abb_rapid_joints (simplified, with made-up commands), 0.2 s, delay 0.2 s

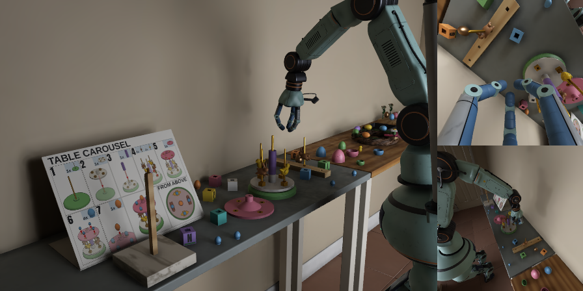R joints 23 15 105 6 43 -118, 453 -185 1012, 15 -5 -99, -3 100 -5, 15, tips 0 -15 146, 14 8 146, -14 8 146. Torso joints 265. Base. Camera -99 1247 1354, 50 -83 -26, -86 -51 -2
MoveAbsJ [22.6,14.8,105.1,5.7,43.2,-117.7], v10, fine, tool0;
g_MoveTo 15.5;
Set_thumb [0.0,-15.1,145.9];
Set_index [14.0,7.7,146.4];
Set_middle [-14.1,7.8,146.2];
Set_torso [265.4];
Set_base [0.0,0.0,0.0];

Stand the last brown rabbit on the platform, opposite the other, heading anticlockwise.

MoveAbsJ [32.9,14.1,111.4,7.9,31.5,-141.0], v300, fine, tool0;
g_MoveTo 15.6;
Set_thumb [0.0,-15.2,146.0];
Set_index [13.9,7.6,146.4];
Set_middle [-14.3,7.8,146.2];
